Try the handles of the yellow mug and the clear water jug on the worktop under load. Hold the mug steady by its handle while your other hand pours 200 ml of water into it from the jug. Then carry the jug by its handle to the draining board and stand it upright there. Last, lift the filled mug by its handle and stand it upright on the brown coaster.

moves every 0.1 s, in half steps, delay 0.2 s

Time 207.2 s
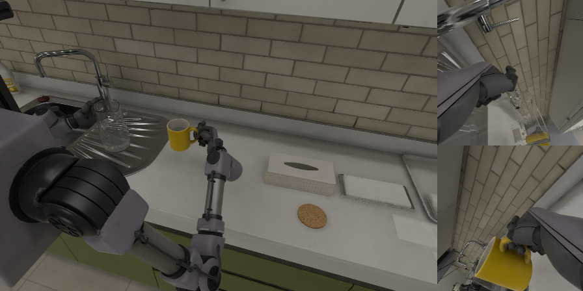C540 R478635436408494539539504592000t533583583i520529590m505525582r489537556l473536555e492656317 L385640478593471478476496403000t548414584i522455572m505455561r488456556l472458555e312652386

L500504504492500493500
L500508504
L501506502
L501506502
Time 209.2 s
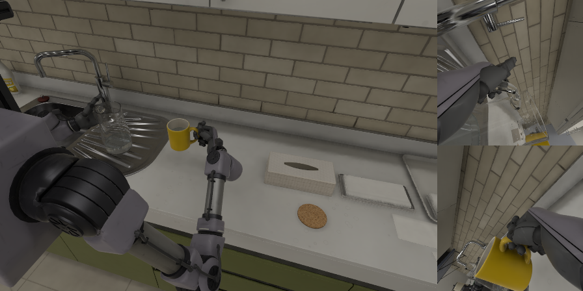C540 R478635437408494539539504592000t533583583i520529590m505525582r489537556l473536555e492656317 L384643479592468478475495403000t565403578i523440588m505437595r487440591l470447576e313652386

Lm500490505r499490505l498492504
Li500500501r500495503l499495503
hold
hold
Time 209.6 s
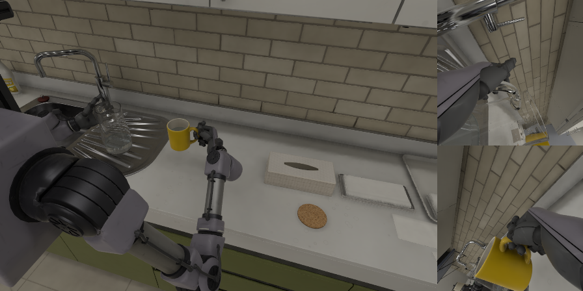C540 R478635437408494539539504592000t533583583i520529590m505525582r489537556l473536555e492656317 L384643479592468478475495403000t564404579i524419605m505418609r486425604l468435589e313652386

L500500500
hold
L499500498
L497500499
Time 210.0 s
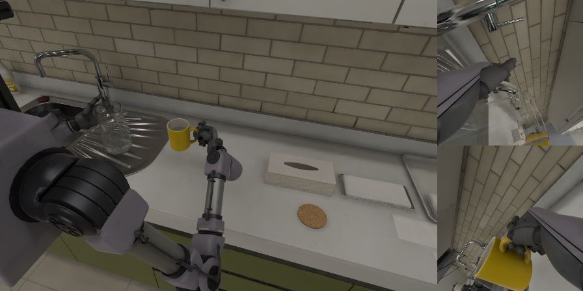C540 R478635437408494539539504592000t533583583i520529590m505525582r489537556l473536555e492656317 L384643479592468478476495403000t564404579i524420605m505416611r486422606l467431591e313652386

hold
L497500499
L497498499
L497498499
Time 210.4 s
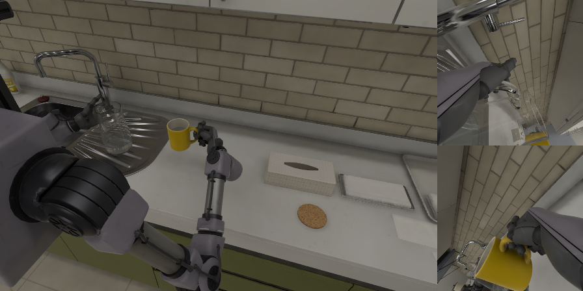C540 R478635437408494539539504592000t533583583i520529590m505525582r489537556l473536555e492656317 L384643478592468478476495403000t564404579i524420605m505416611r486422606l467431591e313652386

L497500499
L496500497
L495500498
L495500498
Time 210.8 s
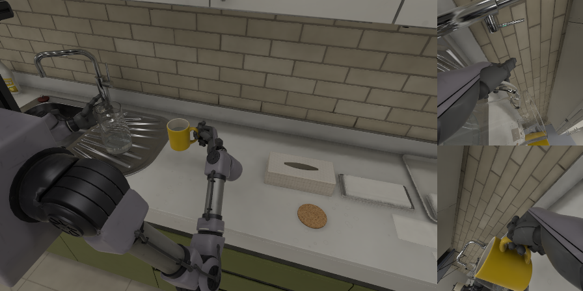C540 R478635437408494539539504592000t533583583i520529590m505525582r489537556l473536555e492656317 L383643478592468478476495403000t564404579i524420605m505416611r486422606l467431591e312652386

hold
L497500499
L496500497
L495500498
